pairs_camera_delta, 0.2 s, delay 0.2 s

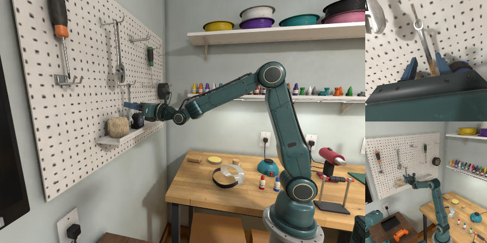R -208 -67 682, -93 -23 30, 32 -6 95, 47. Camera 509, 1 -98 -20

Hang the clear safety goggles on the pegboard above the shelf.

position x=+14 y=+1 z=-3 rotation rx=-0.1 ry=+0.0 rz=-0.1 grip=-1
